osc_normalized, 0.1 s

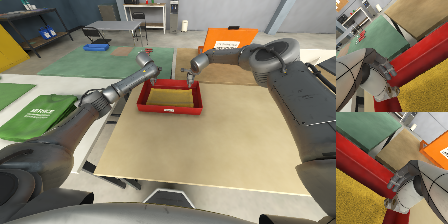R 841 -80 85, -3 0 -100, 100 4 -3, 25, tips 15 30 134, 24 71 135, 6 72 135, -11 72 132. L 838 182 85, -2 0 -100, -100 -2 2, 26, tips 15 -30 134, 25 -72 135, 6 -72 135, -11 -72 131. Base. Head 6 49. Camera 136 8 575, 65 6 -76, 10 -100 0

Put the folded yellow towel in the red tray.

[-0.007, 0.000, 0.033, 0.004, -0.005, 0.000, 0.51, 0.000, 0.000, 0.000, 0.000, 0.000, 0.000, 0.000, 0.000, 0.000, 0.000, 0.000, 0.000, -0.005, 0.002, 0.031, 0.000, -0.005, 0.001, 0.51, 0.000, 0.000, 0.000, 0.000, 0.000, 0.000, 0.000, 0.000, 0.000, 0.000, 0.000, 0.000, 0.000, 0.000, 0.000, 0.000, 0.000]
